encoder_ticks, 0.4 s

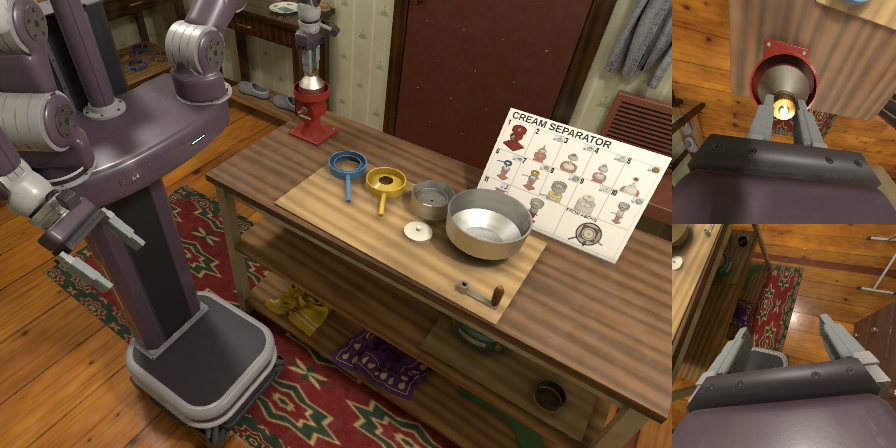R joints 58 -13 57 138 104 43 -4, 268 -252 310, 64 24 -73, 35 -94 0, 94. L joints 97 54 16 60 1 51 82, -6 694 257, 1 1 -100, -1 -100 -1, 29. Torso joints 829. Base. Camera 900 -514 933, -41 61 -68, 83 56 1
2711,1902,2701,3615,3231,2542,2003,94,3157,2659,2230,2730,2055,2623,2978,29,829,0,0,2048

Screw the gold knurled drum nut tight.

2710,1902,2701,3615,3231,2542,2003,94,3156,2659,2231,2730,2051,2621,2805,0,829,0,0,2048
